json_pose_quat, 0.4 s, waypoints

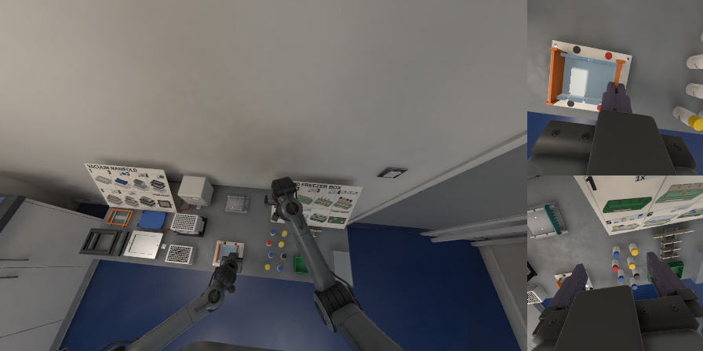R 462 -39 264, 0 0 -100, 0 -100 0, 94. L 240 147 75, 38 0 -92, 0 -100 0, 3. Base. Camera 222 6 1039, 44 4 -89, 9 -100 0
{"right": {"position": [0.462, -0.039, 0.264], "rotation": [0.000, 1.000, 0.000, 0.000], "gripper": 0.094}, "left": {"position": [0.240, 0.147, 0.075], "rotation": [0.001, 0.981, 0.000, 0.194], "gripper": 0.003}, "base": [0.000, 0.000, 0.000]}

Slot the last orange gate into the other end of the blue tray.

{"left": {"position": [0.243, 0.146, 0.064], "rotation": [0.000, 0.987, 0.000, 0.164], "gripper": 0.000}}
